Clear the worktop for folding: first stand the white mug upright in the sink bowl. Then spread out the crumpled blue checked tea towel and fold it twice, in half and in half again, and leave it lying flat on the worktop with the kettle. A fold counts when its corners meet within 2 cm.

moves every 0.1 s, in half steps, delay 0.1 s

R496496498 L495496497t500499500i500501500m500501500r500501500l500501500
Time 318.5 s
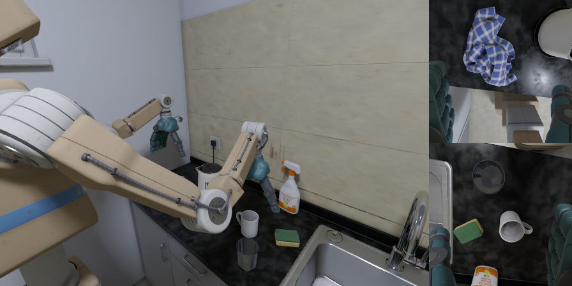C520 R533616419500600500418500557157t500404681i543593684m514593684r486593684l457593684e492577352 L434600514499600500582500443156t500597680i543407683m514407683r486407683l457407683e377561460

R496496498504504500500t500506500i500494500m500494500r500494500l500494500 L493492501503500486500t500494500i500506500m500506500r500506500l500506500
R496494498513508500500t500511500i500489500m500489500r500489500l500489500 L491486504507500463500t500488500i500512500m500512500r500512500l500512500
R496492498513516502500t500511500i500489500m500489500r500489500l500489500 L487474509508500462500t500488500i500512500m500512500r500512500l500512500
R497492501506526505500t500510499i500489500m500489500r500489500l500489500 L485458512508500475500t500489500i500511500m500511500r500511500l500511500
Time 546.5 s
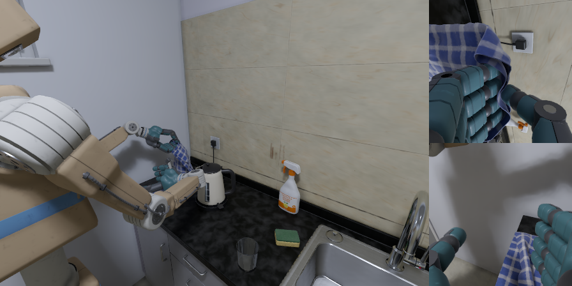C520 R418627474410525535536500593109t500431681i543566684m514566684r486566684l457566684e447594375 L437601540575550543543413525000t500513681i543491684m514491684r486491684l457491684e337591450

R499494493
hold
hold
hold
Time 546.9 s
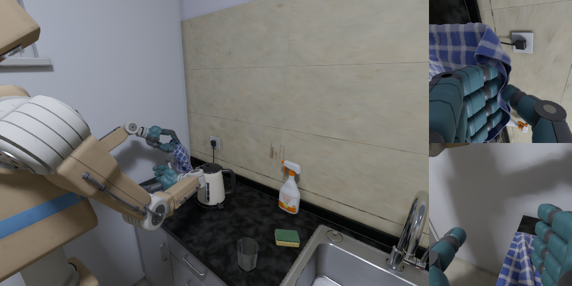C520 R418627474410524535536500593109t500431681i543566684m514566684r486566684l457566684e447594374 L437601540575550543543413525000t500513681i543491684m514491684r486491684l457491684e337591450

L502496496
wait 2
R500496496 L500494496
R500500496
R500508496e510502512 Le508506511
R500516496e510514512 Le507512513
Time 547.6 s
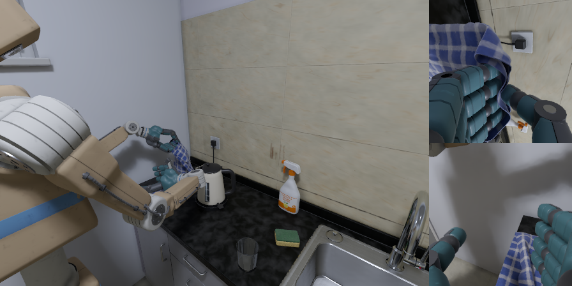C520 R418628474410524535536500593109t500431681i543566684m514566684r486566684l457566684e447595374 L437601540575550543543413525000t500513681i543491684m514491684r486491684l457491684e337592450

R500522496e510520512 L500496496e508516515
R500524496e510524512 Le507518517
R500530496e508528511 Le508520520
R500534496e510530512 Le507522522
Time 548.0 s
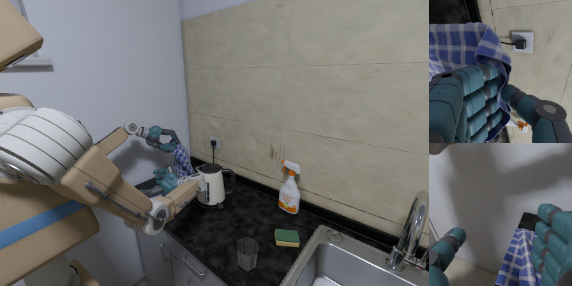C520 R418634474410524535536500593109t500431681i543566684m514566684r486566684l457566684e447602374 L437601540575550543543414525000t500513681i543491684m514491684r486491684l457491684e337597452

R500534496e510530512 Le507522522
R500534496e508530511 Le508522520
R500532496e508530511 Le508520520
R500530496e508528511 Le508518520
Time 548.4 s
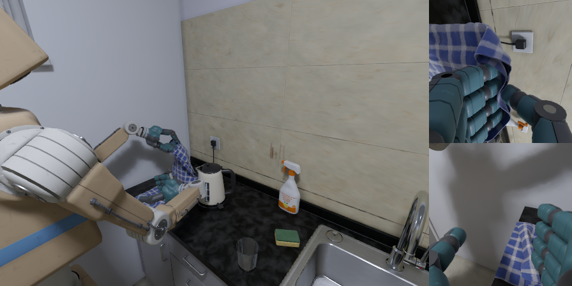C520 R418643474410524535536500593109t500431681i543566684m514566684r486566684l457566684e447610374 L437601540575550543543413525000t500513681i543491684m514491684r486491684l457491684e337603456

R499526497e508524511 Le509516518
R499520497e508516511 L499496497e508512515
R498512495e508508511 Le508508511
R498504495e508502511 L500498496
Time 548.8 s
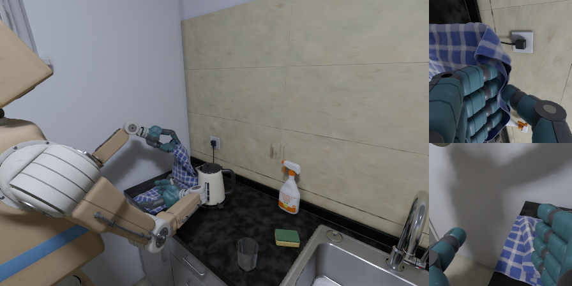C520 R418649474410524535536500593109t500431681i543566684m514566684r486566684l457566684e447616374 L437601540575550543543413525000t500513681i543491684m514491684r486491684l457491684e337606458

hold
L500496496
hold
hold
hold
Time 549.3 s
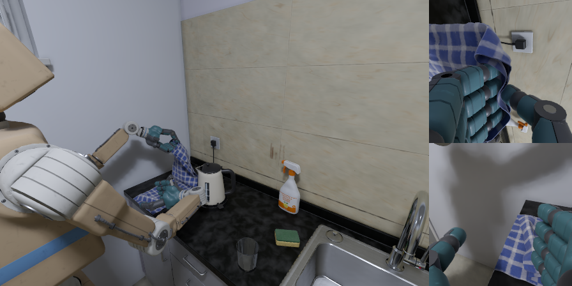C520 R418649474410524535536500593109t500431681i543566684m514566684r486566684l457566684e447617374 L437601540575550543543413525000t500513681i543491684m514491684r486491684l457491684e337606458

R499506502
R496514507
R494522512500502500500
R494526515500504500500
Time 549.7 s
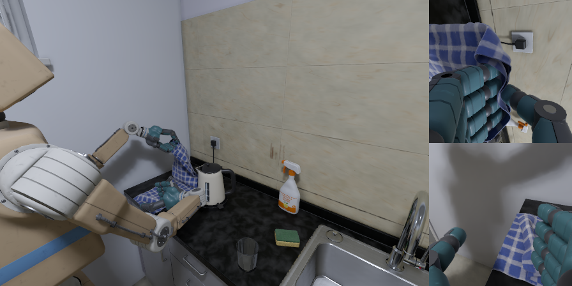C520 R417653476410524535537500593109t500431681i543566684m514566684r486566684l457566684e448615377 L437601540575550543543413525000t500513681i543491684m514491684r486491684l457491684e337606458

R495524509
R496518503
R496514494501500498500
R497510489501498498500
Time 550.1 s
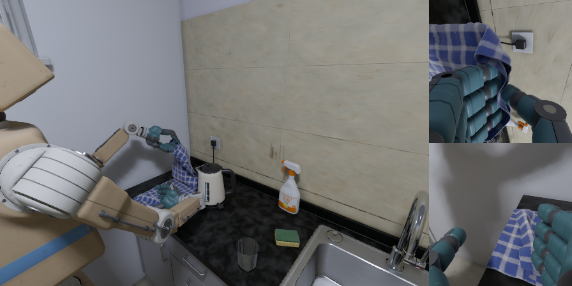C520 R417658478410524536537500593109t500431681i543566684m514566684r486566684l457566684e449612380 L437601540575550543543413525000t500513681i543491684m514491684r486491684l457491684e337606458

R494506486500496500500
R493500483500494500500
R494498481500494500500
R495496479500494500500
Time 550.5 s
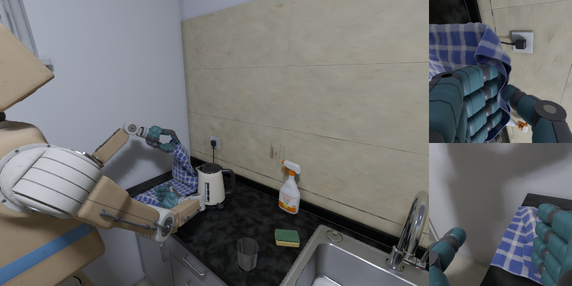C520 R415660475409524533534500594109t500431681i543566684m514566684r486566684l457566684e449611381 L437601540575550543543413525000t500513681i543491684m514491684r486491684l457491684e337606458

R493496478500492500500
R493496478500492500500
R494494481500492500500
R494496481500492500500
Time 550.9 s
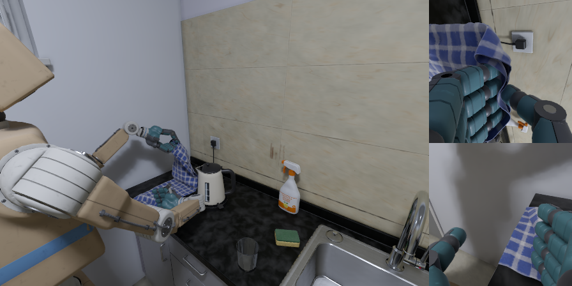C520 R414661472407524528529500596109t500431681i543566684m514566684r486566684l457566684e449611381 L437601540575550543543413525000t500513681i543491684m514491684r486491684l457491684e337606458

R493496478502492501500
R494494477500492500500
R495494479500492500500
R495494479500492500500
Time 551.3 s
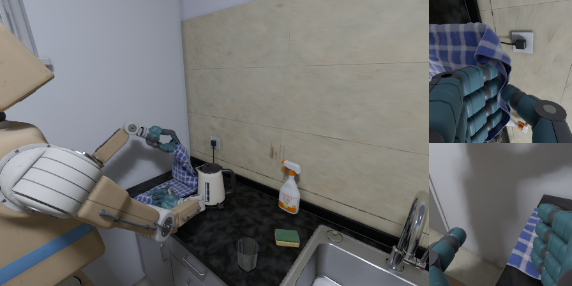C520 R413661468405524522523500597109t500431681i543566684m514566684r486566684l457566684e449611381 L437601540575550543543413525000t500513681i543491684m514491684r486491684l457491684e337606458

R495496479500492500500
R493494478500492500500
R492494480500492500500
R494496481500494500500
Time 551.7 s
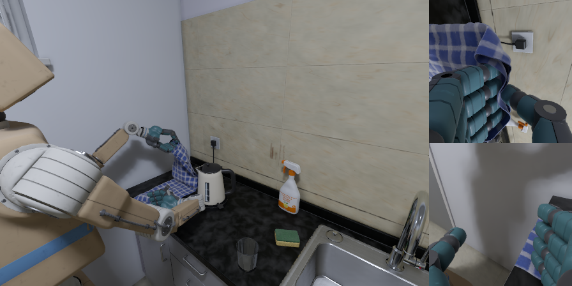C520 R412661465404524517517500599109t500431681i543566684m514566684r486566684l457566684e449611381 L437601540575550543543413525000t500513681i543491684m514491684r486491684l457491684e337606458

R496496482500494500500
R497494485
R497492492502498501500
hold
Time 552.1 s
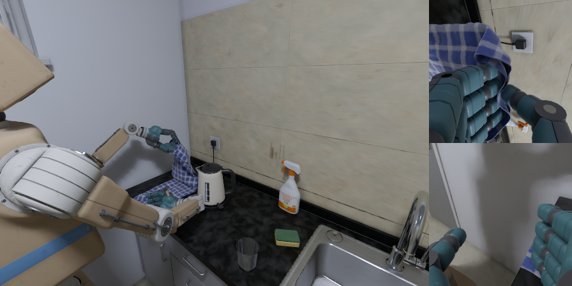C520 R411661463404524514514500599109t500431681i543566684m514566684r486566684l457566684e449611381 L437601540575550543543413525000t500513681i543491684m514491684r486491684l457491684e337606458

hold
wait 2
R499494493
hold
hold
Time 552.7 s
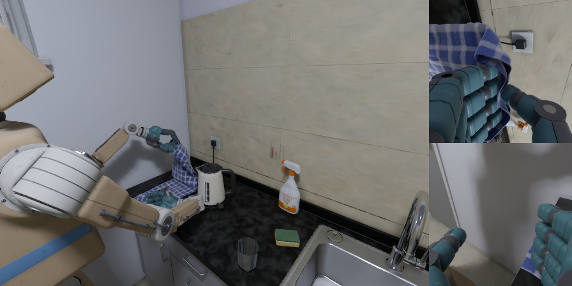C520 R411661463404524514514500599109t500431681i543566684m514566684r486566684l457566684e449611381 L437601540575550543543413525000t500513681i543491684m514491684r486491684l457491684e337606458

hold
R498484499499504502500
R498472504500508504500
R498464508504512506500
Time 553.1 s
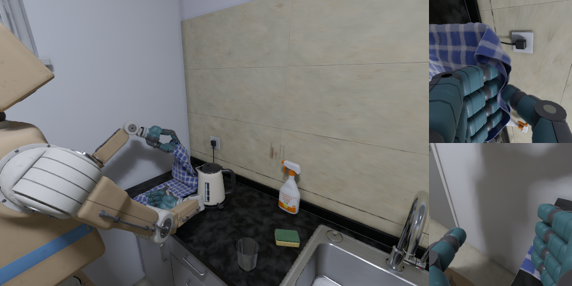C520 R411658464404523517517500599109t500431681i543566684m514566684r486566684l457566684e448613379 L437601540575550543543413525000t500513681i543491684m514491684r486491684l457491684e337606458

R498458517503518508500
R502462530501522507500
R506474541502524505500
R509486549503524504500
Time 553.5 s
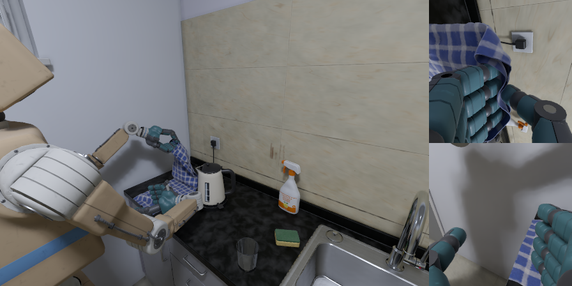C520 R412651471407518532532500595109t500431681i543566684m514566684r486566684l457566684e445617375 L437601540575550543543413525000t500513681i543491684m514491684r486491684l457491684e337606458

R509494552501522503500
R511496553500522500500
R512498551500522500500
R508504542502518501500
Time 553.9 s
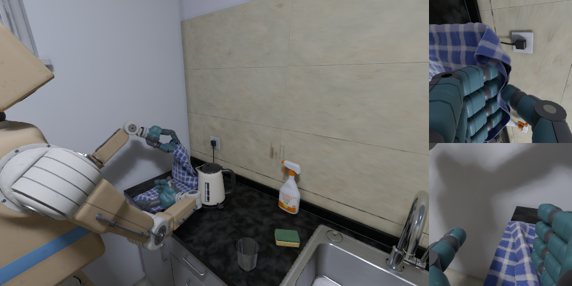C520 R414651484413517546547501588109t500431681i543566684m514566684r486566684l457566684e445615378 L437601540575550543543413525000t500513681i543491684m514491684r486491684l457491684e337606458

R506512532500516500500
R503520517501512498500
R501524503501508498500
R501524498
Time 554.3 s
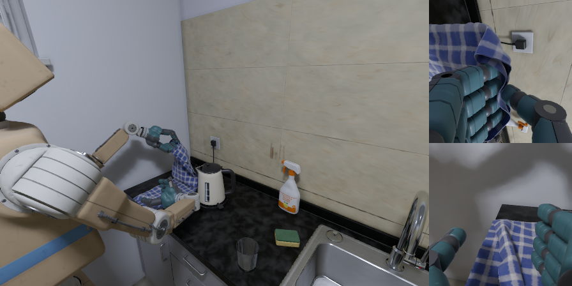C520 R415656489417517553554500584109t500431681i543566684m514566684r486566684l457566684e446613380 L437601540575550543543413525000t500513681i543491684m514491684r486491684l457491684e337606458

R500524496
R498516490500498500500
R495506484498496499500
R492498480499494497500
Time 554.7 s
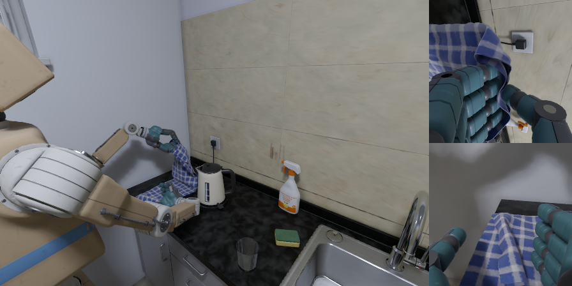C520 R415661489417517553553500585109t500431681i543566684m514566684r486566684l457566684e448610383 L437601540575550543543413525000t500513681i543491684m514491684r486491684l457491684e337606458

R491494478501492498500
R491494478500492500500
R493494478500494500500
R491492478500494500500
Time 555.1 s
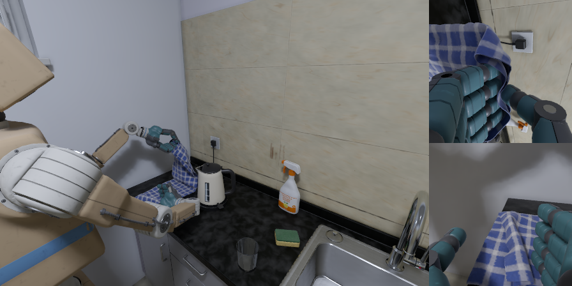C520 R413661485414517548549500587110t500431681i543566684m514566684r486566684l457566684e447610383 L437601540575550543543413525000t500513681i543491684m514491684r486491684l457491684e337606458

R491492478500492500500
R490492479500492500500
R492494480500492500500
R490494479499492502500
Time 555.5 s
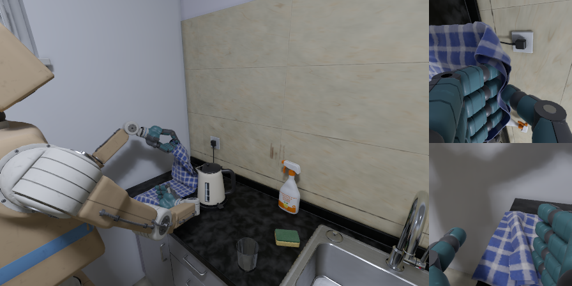C520 R412661482412518543544500590110t500431681i543566684m514566684r486566684l457566684e447611382 L437601540575550543543413525000t500513681i543491684m514491684r486491684l457491684e337606458

R492492480500494500500
R494494481500494500500
R493494483
R497492489
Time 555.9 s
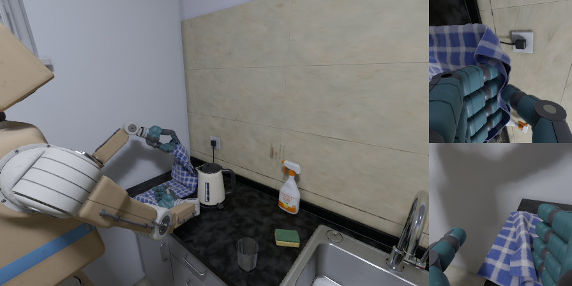C520 R410661479410517540540500592110t500431681i543566684m514566684r486566684l457566684e447611382 L437601540575550543543413525000t500513681i543491684m514491684r486491684l457491684e337606458

hold
hold
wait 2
R498492490500498500500
R498492486500496500500
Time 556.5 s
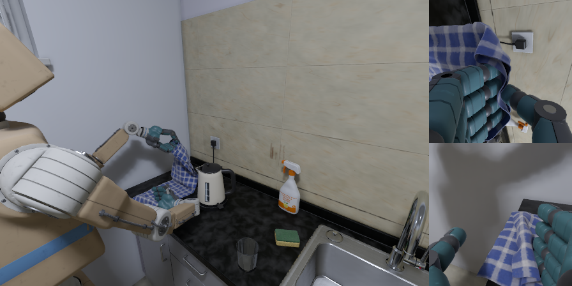C520 R410661479410517539540500592110t500431681i543566684m514566684r486566684l457566684e447611382 L437601540575550543543413525000t500513681i543491684m514491684r486491684l457491684e337606458

R498490481502494501500
R498488479502494501500
R496490478500494500500
R494492477500492500500
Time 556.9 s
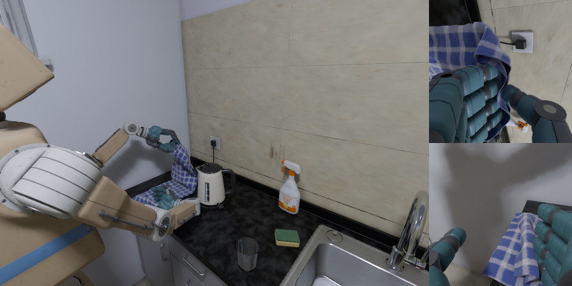C520 R410660476408517536536500593110t500431681i543566684m514566684r486566684l457566684e446613380 L437601540575550543543413525000t500513681i543491684m514491684r486491684l457491684e337606458

R495490479500492500500
R497492480500492500500
R496494478500492500500
R496494478500492500500
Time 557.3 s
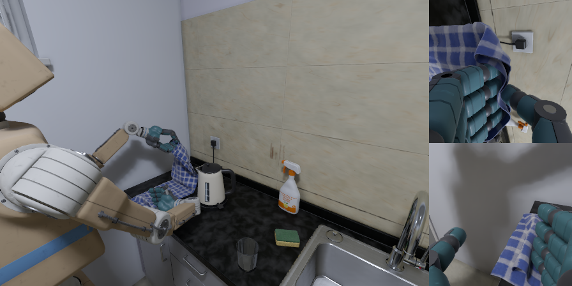C520 R409660472406517530531500595110t500431681i543566684m514566684r486566684l457566684e447613380 L437601540575550543543413525000t500513681i543491684m514491684r486491684l457491684e337606458

R496494482502494501500
R496494487502496501500
R497494489
hold
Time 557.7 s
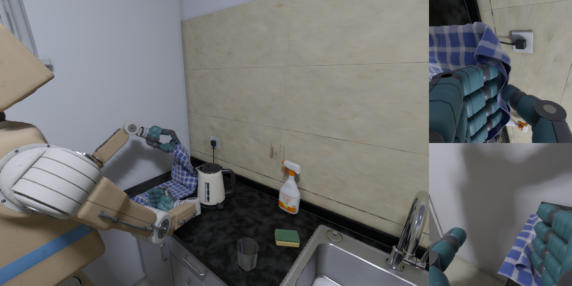C520 R408660470405517527527500596110t500431681i543566684m514566684r486566684l457566684e446613380 L437601540575550543543413525000t500513681i543491684m514491684r486491684l457491684e337606458

hold
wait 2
R502488501500502500500
R503482511500506500500
R505480521500512500500
